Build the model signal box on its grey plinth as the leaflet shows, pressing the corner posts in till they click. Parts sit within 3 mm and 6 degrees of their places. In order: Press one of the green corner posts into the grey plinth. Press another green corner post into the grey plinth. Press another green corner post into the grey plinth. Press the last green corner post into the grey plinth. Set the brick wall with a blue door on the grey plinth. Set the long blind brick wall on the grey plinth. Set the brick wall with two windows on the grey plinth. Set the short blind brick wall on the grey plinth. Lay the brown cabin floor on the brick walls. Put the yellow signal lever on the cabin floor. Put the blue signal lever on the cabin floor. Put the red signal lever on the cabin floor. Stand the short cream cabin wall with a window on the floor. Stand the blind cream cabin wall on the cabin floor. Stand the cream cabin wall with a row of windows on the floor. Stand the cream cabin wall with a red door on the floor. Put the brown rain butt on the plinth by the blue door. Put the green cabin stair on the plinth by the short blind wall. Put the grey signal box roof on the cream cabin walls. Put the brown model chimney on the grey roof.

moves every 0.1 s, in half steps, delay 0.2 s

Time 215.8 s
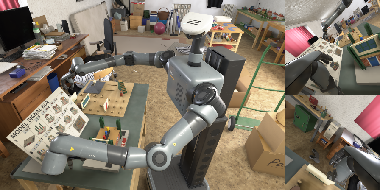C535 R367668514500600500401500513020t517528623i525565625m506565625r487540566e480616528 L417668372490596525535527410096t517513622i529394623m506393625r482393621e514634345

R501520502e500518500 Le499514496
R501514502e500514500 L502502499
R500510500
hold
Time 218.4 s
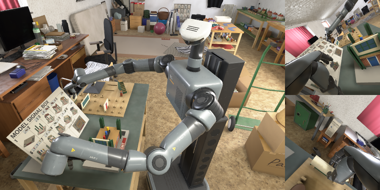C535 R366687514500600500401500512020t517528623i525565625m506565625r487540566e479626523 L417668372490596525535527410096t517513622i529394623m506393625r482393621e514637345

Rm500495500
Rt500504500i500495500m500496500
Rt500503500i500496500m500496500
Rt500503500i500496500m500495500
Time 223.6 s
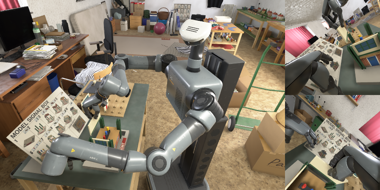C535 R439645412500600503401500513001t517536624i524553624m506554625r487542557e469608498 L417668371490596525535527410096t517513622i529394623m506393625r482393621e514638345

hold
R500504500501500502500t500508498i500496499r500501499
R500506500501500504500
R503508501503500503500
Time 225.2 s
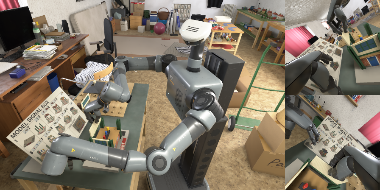C535 R439656412498600505401497513001t516536624i524554625m506554625r486543556e469613498 L417668371490596525535527410096t517513622i529394623m506393625r482393621e514638345

R503544501
R503528501
R500514500e500500500
hold
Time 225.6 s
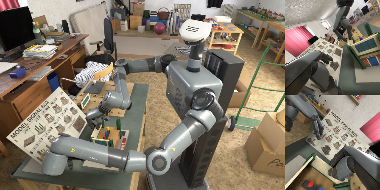C535 R439665413498600505401497513001t516536624i524554625m506554625r486543556e470617498 L417668371490596525535527410096t517513622i529394623m506393625r482393621e514638345

R500502500
hold
Rt501506498i500496499m500497498
Rt500502500i500499500m500499500
Rt500499500i500501500m500501500
Rt500499500i500501500m500501500
Rt500498500i500502500m500502500
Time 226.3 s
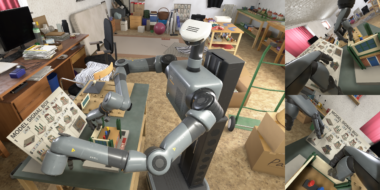C535 R439665412498600505401497513003t516535624i524554625m506554625r486543556e470617498 L417668372490596525535527410096t517513622i529394623m506393625r482393621e514638345

Rt500498500i500503500m500503500
Rt500495500i501507500m500507500r500499502
Ri501507500r500499505
Rt501498500r500499506
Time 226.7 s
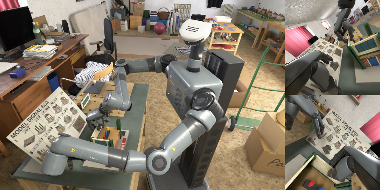C535 R439666412498600505401497513009t516532624i524558625m506558625r486543556e470617498 L417668371490596525535527410096t517513622i529394623m506393625r482393621e514638345

Rm500502500r500499505
Rr500499505
Rt500501500r500499504
Rr500499503
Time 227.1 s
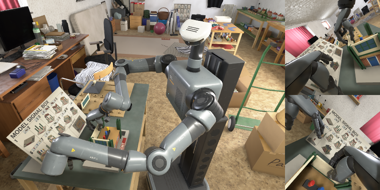C535 R439666412498600505401497513016t517530624i525563625m506563625r487541563e470617498 L417668371490596525535527410096t517513622i529394623m506393625r482393621e514638345

hold
hold
R500476500t500498500i500502500m500502500
R499452503
R497448510m500502500
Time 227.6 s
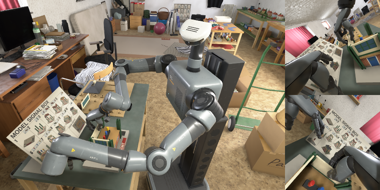C535 R439665412498600505401497513016t517531624i525563625m506563625r487540566e470616498 L417668371490596525535527410096t517513622i529394623m506393625r482393621e514638345

R491456522
R476472551e507484547
R463490578e514488572
R458504593498500501500e521488584
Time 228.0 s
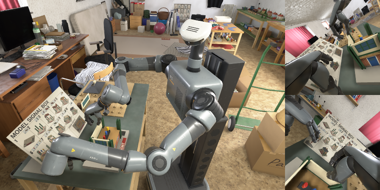C535 R437655416498600505401497513020t517529624i525565625m506565625r487540566e470612504 L417668371490596525535527410096t517513622i529394623m506393625r482393621e514637345

R457512597497500499500
R456514595
R458518593
R458522593498500501500
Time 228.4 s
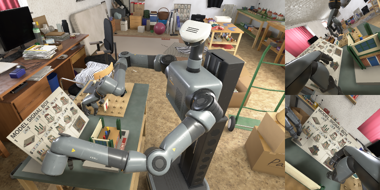C535 R428656436498600504401498513020t517529624i525565625m506565625r487540566e476611522 L417668372490596525535527410096t517513622i529394623m506393625r482393621e514638344

R458524594e541488564
R458524594498500501500
R458524594
R458528593497500499500
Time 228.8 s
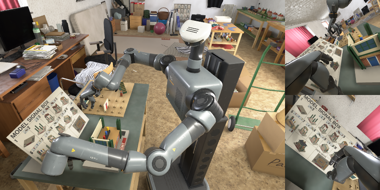C535 R418661457498600503401498513020t517529624i525565625m506565625r487540566e485609536 L417668372490596525535527410096t517513622i529394623m506393625r482393621e514638345

R458528593
R458528593
R458530593498500501500e527490522
R458532593
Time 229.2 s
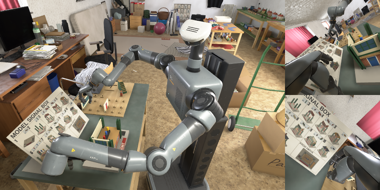C535 R409667477499600502401499513020t517529624i525565625m506565625r487540566e492608545 L417668371490596525535527410096t517513622i529394623m506393625r482393621e514638345

R457530591498500501500
R461534589
R463534584
R471530566
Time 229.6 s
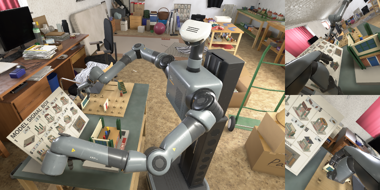C535 R399674498499600500401499513020t517529624i525565625m506565625r487540566e496608548 L417668371490596525535527410096t517513622i529394623m506393625r482393621e514638345

R480524544
R491514521500500500500
hold
R500498500
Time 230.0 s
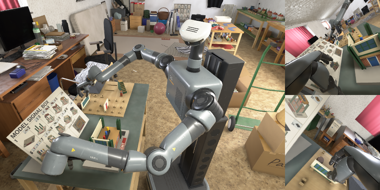C535 R394680510500600500401500512020t517529624i525565625m506565625r487540566e496610548 L417668372490596525535527410096t517513622i529394623m506393625r482393621e514638345

hold
R501502502
R499514503
R498526501
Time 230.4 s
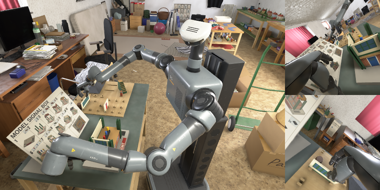C535 R393680511500600500401500512020t517529624i525565625m506565625r487540566e496610548 L417668371490596525535527410096t517513622i529394623m506393625r482393621e514638345

R497532499
R500528500
R500516500
R500504500
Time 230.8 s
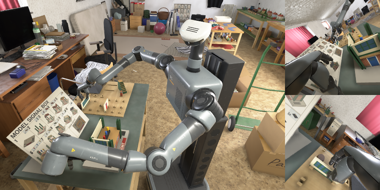C535 R393687511500600500401500512020t517529624i525565625m506565625r487540566e496613547 L417668372490596525535527410096t517513622i529394623m506393625r482393621e514638345

hold
R502500499t500505500i500495500m500497500
Rt500507500i499493500m500495500
Ri499493500m500495500
Rt500506499i499492499m500494499
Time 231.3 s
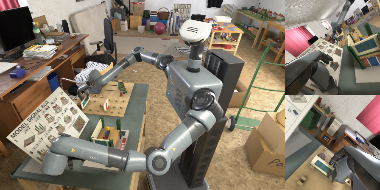C535 R393687511500600500401500512015t517531624i525562625m506564625r487540566e496613547 L417668371490596525535527410096t517513622i529394623m506393625r482393621e514638345

Rt500506499i499493499m500494499
Rt500505500m500495500
Rt500499500i500499500m500496501
Rt501502499i500497499m500501500
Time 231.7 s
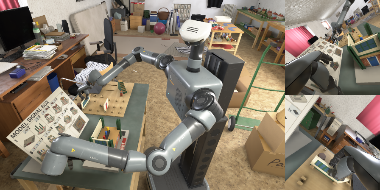C535 R393687511500600500401499512002t517537624i524555625m506556624r487540566e496613547 L417668372490596525535527410096t517513622i529394623m506393625r482393621e514638345

Rt501507497i500495498m500499498r500500499
Rt501511497i500494498m500498498r500500497
R500498500
R500490500t501509498r500500497
